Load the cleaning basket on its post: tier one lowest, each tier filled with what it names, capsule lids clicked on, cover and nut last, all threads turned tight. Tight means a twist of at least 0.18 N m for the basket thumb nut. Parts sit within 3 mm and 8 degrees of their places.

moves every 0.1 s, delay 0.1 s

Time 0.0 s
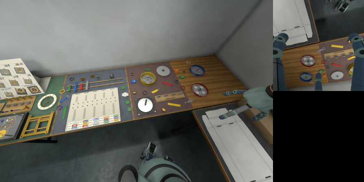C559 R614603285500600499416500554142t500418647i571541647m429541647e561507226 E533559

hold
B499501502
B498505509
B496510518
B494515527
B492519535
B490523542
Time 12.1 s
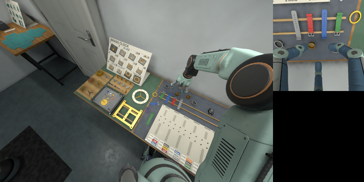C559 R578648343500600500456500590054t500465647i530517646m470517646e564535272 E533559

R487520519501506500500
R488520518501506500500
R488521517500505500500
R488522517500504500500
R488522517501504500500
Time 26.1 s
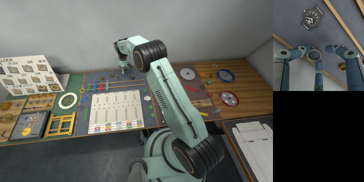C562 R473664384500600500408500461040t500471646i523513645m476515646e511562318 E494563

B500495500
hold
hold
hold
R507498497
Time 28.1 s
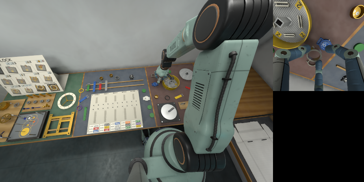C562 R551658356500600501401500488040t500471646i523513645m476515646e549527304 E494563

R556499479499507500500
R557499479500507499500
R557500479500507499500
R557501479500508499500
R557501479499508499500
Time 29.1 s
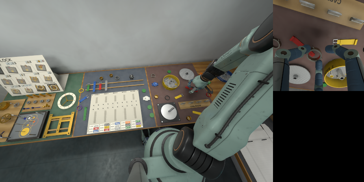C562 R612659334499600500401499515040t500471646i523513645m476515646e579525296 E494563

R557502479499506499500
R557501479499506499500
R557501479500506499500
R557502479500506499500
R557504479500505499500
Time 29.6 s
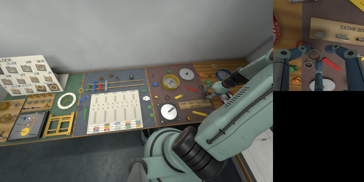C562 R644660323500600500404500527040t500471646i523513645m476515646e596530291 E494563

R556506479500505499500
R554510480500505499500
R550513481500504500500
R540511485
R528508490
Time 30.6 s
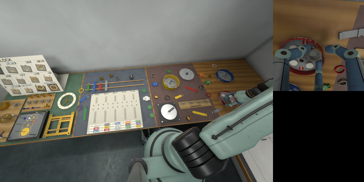C562 R677666310500600500406500535040t500471646i523513645m476515646e619546284 E494563

R501500502499500501500
R501500506497500504500
R503502508495501507500
R504505509495501507500
R503507507496500505500
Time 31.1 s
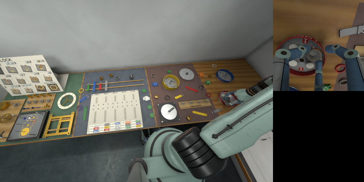C562 R678667312493600495407495536040t500471646i523513645m476515646e620550286 E494563

R501508503498500503500
R500507501
R500507500
R500505500500500500500
R499503499
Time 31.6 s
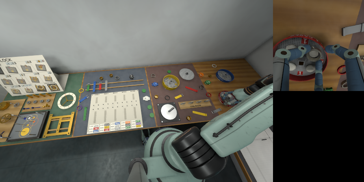C562 R679671314489599492407493536040t500471646i523513645m476515646e623557288 E494563

R498502498502500498500
R498502498505500494500
R499502499505500493500
R499502499504500495500
R500501500503500497500t500502500m501498500
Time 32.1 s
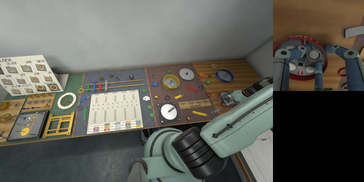C562 R678672313496600498407497536040t500471646i523513645m476515646e622553287 E494563

Rt500499500m501500500
Rt500498500i502501500m498501500
Rt500496500i504502500m497502500
hold
Ri503502500m497501500
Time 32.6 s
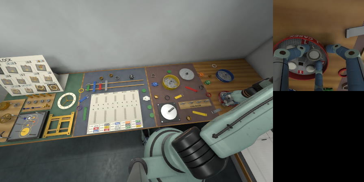C562 R678672313498600500407498535045t500467646i525514645m474516646e621551287 E494563

Ri503502501m497500500
Rm498500500
Ri502501501
Rm499500500
Ri501501500
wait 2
R498490500500500499500t500499500i501501500m499501500
R494481502500500498500
R483480505t500499500
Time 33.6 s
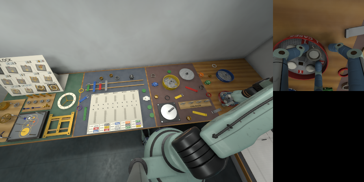C562 R678671313499600500407499536052t500466647i530517646m470517647e620550286 E494563

R472484508
R458485513
R447486516500501500500
R442490517
R441495517
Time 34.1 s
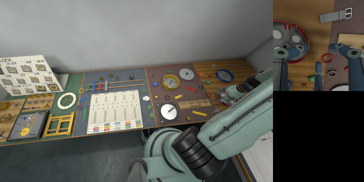C562 R660662319501600500407501536054t500465647i530518646m470518647e607537288 E494563

R441498517499501501500
R441499517
R440499518
R440499518
R441499517501501501500
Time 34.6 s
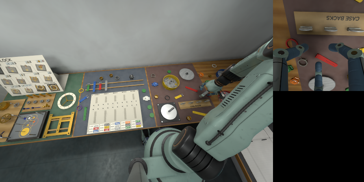C562 R628660328501600499407501537054t500465647i530518646m470518647e589528293 E494563

R440500517
R441500518500501501500
R440499518500501501500
R440499517500501501500
R441499517
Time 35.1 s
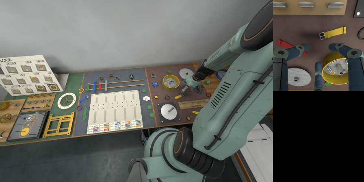C562 R595660337501600500408501539054t500465647i530518646m470518647e572523297 E494563

R441500518500501501500
R441500518
R440501517500501501500
R439501517
R440502518
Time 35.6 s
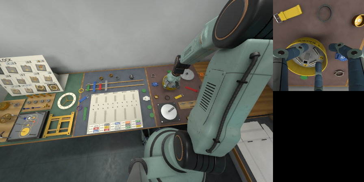C562 R563660346501600499409501541054t500465647i530518646m470518647e556524300 E494563

R441502518501501501500
R441502517
R440502517500501501500
R440502517
R441502517500501501500
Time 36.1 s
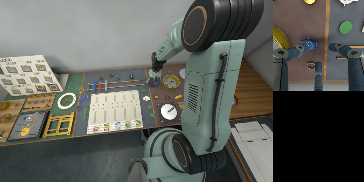C562 R530661355501600500409501542054t500465647i530518646m470518647e540528304 E494563

R440502517
R440502517
R440503517500501501500
R441504517
R441504517
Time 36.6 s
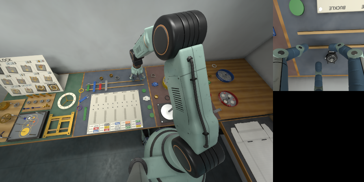C562 R498662364501600499410501544054t500465647i530518646m470518647e524538309 E494563

R441505517
R443507516
R446509515501501501500
R458509512
R472507509
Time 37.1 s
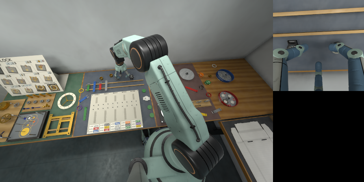C562 R466665373501600499410501544054t500465647i530518646m470518647e508556313 E494563

R486504505
R496502501
hold
hold
R494502503500507501500
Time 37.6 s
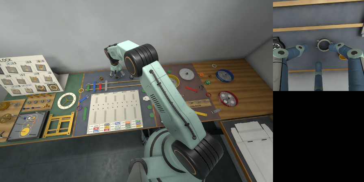C562 R458667375501600500411500545054t500465647i530518646m470518647e504563314 E494563

R489506504500514501500
R491511503500511500500
R495514501500505500500
R499513500
R500509500
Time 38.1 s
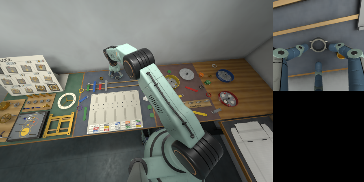C562 R455671376500600500418500557054t500465647i530518646m470518647e502569315 E494563

R500504501
hold
R500501500
Rt500505500i496497500m504498500
hold
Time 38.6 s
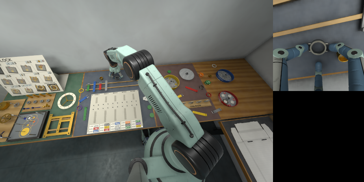C562 R455673376500600500418500557054t500465647i530518646m470518646e502571315 E494563

Rt500505500m504498500
Rt500504500i496498500m504497500
Rt500504499i496498499m504497499
Ri496498499
Rt500504499i496497499m503498499
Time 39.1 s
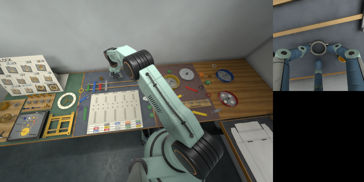C562 R455673376500600500418500557042t500470646i525515646m476514646e502571315 E494563

hold
hold
R500493500i497496499
R502485500
R510481498500501500500
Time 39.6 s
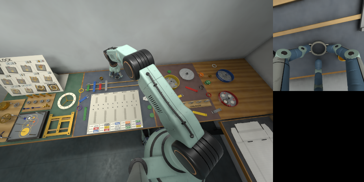C563 R455672376500600500418500557039t500471646i524515646m478512645e502570315 E494563

R520481496500502500500
R535485494500503500500
R548489491500503500500
R556492490499504500500
R558493489499505499500
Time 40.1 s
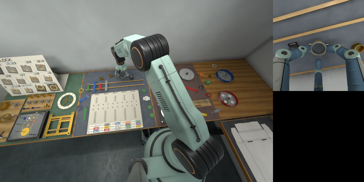C562 R472664373499600500421499561039t500471646i524515646m478512645e510554313 E494563

R560495488500505499500
R560496488500505499500
R560497489499505500500
R560497489499505500500
R560498489500506499500
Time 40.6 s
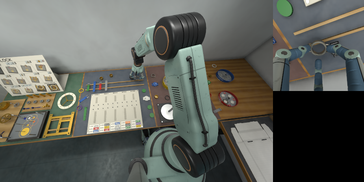C562 R505661367499600500427499568039t500471646i524515646m478512645e527539310 E494563

R560498488500507499500
R560498488499506499500
R560498489499506499500
R561498489500507499500i498495499
R560498489500507499500
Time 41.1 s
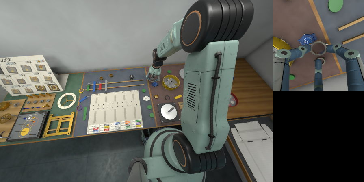C562 R538660361499600500435500576039t500471646i524515646m478512645e543531307 E494563

R560498488500506499500
R561499488500507499500
R561498488500507499500
R560498489499507500500
R560500488499507500500
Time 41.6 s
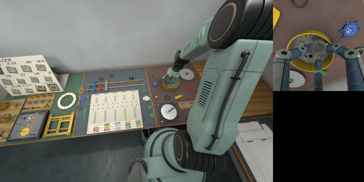C562 R571659354500600500446500584039t500471647i525514647m478512645e559527304 E494563

R560501488500507499500
R560501489500506499500
R561501489500506499500
R561501488500507499500
R560501488500507499500
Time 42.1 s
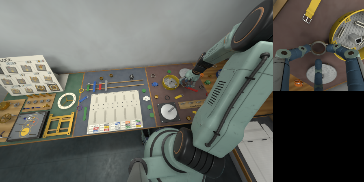C562 R603660348499600500456500590039t500471647i525514647m478512645e575529302 E494563

R560501488500506499500
R559502488500506499500
R559502488500506499500
R559501488499506499500
R560501488500506499500
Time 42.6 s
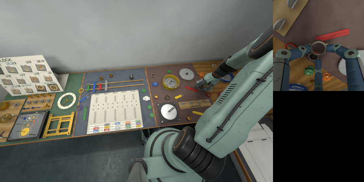C562 R636661342499600500467500595039t500471647i525514647m478512645e592535299 E494563

R560502489500506499500
R560502488500505499500
R560503488500505500500
R560504488500505500500
R559505488500504499500
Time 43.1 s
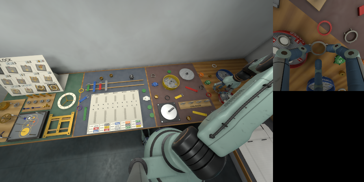C562 R669662336499600500477500597039t500471647i525514647m478512645e610547296 E494563

R558506489500504499500
R554508489500503499500
R543508491
R530506494
R515503498
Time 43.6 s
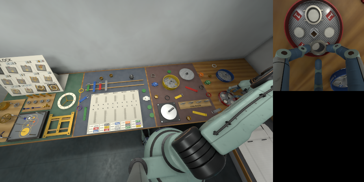C562 R696666330499600499482500598039t500471647i525514647m478512645e626568291 E494563

hold
hold
hold
R499503500503500496500
R498507499506500494500
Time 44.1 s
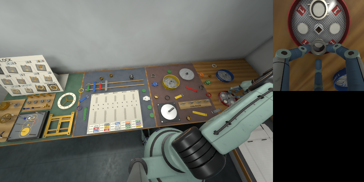C562 R698666330501600500482500598039t500471647i525514647m478512645e628572290 E494563

R497508498506500494500
R498507499504500496500
R499506500502500498500
R500506500
R501504501
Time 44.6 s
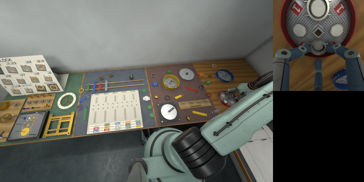C562 R698670330508599508482494598039t500471647i525514647m478512645e626565290 E494563

R502503502
R502503502497500503500
R501503501494500507500
R501503501494500507500
R501502500496500504500t500502500i497497499
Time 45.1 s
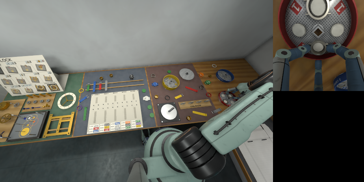C562 R698672330502600502482498598039t500471647i525514647m478512645e628572290 E494563

R500501500499500502500t500501500i499499500
R500500500500500501500t500499500i501501500m499501500
Rt500497500i503502500m497502500
R500500500t500496500i504502500m495503500
hold
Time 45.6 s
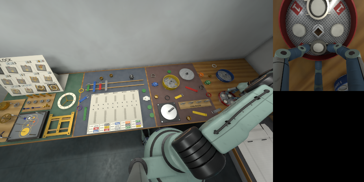C562 R698672330499600500482500598044t500468647i527516647m477513645e629577291 E494563

Rm496502501
Rm497502501
hold
hold
R499490500500500499500t500499499m498501500
R498480500
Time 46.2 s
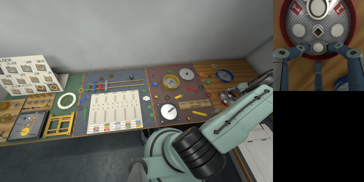C562 R698672330499600500482500598051t500466647i529517647m471516646e629577291 E494563

R492477502500499499500t500499500i501501500
R484481505
R471484509500498500500
R461488512500497501500
R455492514499496501500
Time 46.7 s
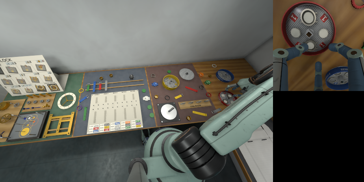C562 R689662333501600501480499598054t500465647i530518647m470517646e623563292 E494563

R452495514499495500500
R452497514500495500500
R452499514500496501500
R453503514500496501500
R453506514500496501500
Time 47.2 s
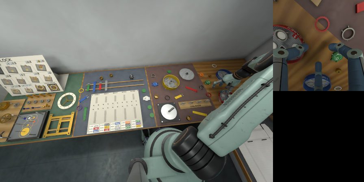C562 R663660341500600500472500596054t500465647i530518647m470517646e609547297 E494563

R454508514500496501500
R457511513500497500500
R468513510500498500500
R479513506
R490508502
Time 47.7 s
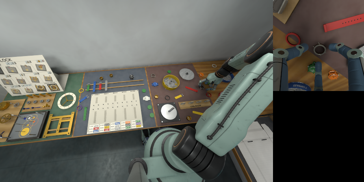C562 R642665347501600500466500594054t500465647i530518647m470517646e598542302 E494563

hold
hold
hold
R500504505500497500500
R499508509500495500500
R499512508500496500500
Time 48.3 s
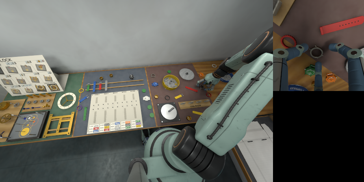C562 R640667348500600500465500594054t500465647i530518647m470517646e597543304 E494563

R499514503
R500512501
R500507500
R500504500
hold
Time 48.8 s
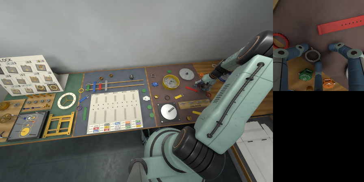C562 R640673350500600500462500592054t500465647i530518647m470517646e598548306 E494563

hold
Rt500505500i496497500m504498500
hold
Rt500505500m504498500
Rt500504500i496498500m504498500
Rt500503499i497498499m503498499
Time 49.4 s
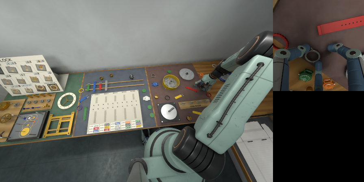C562 R640673350500600500462500592046t500469647i528516647m473515646e599548306 E494563

Rt500504499i496498499m504498499
Rt500504499i496498499m504497499
Rt500504499m503497499
hold
hold
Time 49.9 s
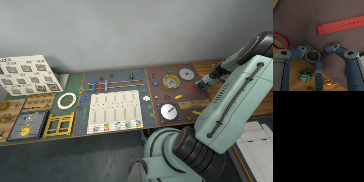C562 R640673350500600500462500592040t500471646i522513646m476515646e599548306 E494563

R500493500
R501485499
R508479496500504500500
R516476493500509500500
R529479487500516501500
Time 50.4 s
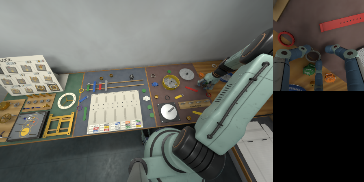C562 R642667349500600500466500594039t500471646i522513645m476515646e598545304 E494563

R541484482500523501500
R549491478500528500500
R551497477500530500500
R550504477500529500500
R546509479500526500500
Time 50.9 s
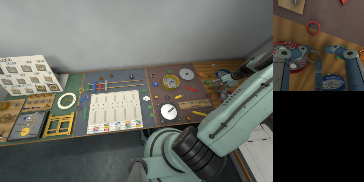C562 R666661338499600500512500599039t500471646i522513645m476515646e608546297 E494563

R534512485500517499500m502496499
R522512490500509499500
R511507495
hold
hold
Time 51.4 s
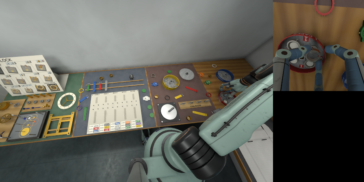C562 R679666332500600500534500594039t500471646i522513645m476515646e618555294 E494563

hold
R501504499503500502500
R502508497506500505500
R502509497506500505500
R501508499504499503500
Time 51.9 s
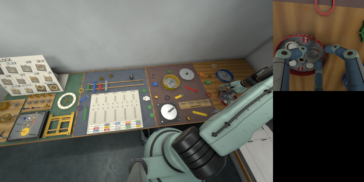C562 R680668332495600506534496594039t500471646i522513645m476515646e620557292 E494563

R500507499502500502500
R500506500501500501500
R499504501
R498502502499500499500
R498502502496500497500
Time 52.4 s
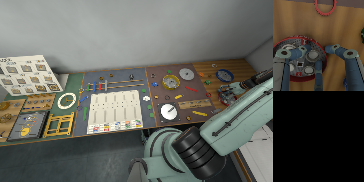C562 R679671332493599508534495594039t500471646i522513645m476515646e622559292 E494563

R499503502494500494500
R499503501494500494500
R499502501495500496500m502497499
Rt500501500m501499500
Rt500499500i501501500m499501500
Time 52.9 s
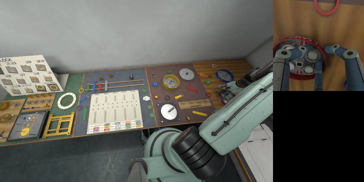C562 R679673332501600499534500594039t500471646i522513645m475515646e619559295 E494563

Rt500497500i503502500m497502500
Rt500496500i504502500m496502500
hold
Rt500498500i504502501
Ri504502501m499500500
Rt500499500
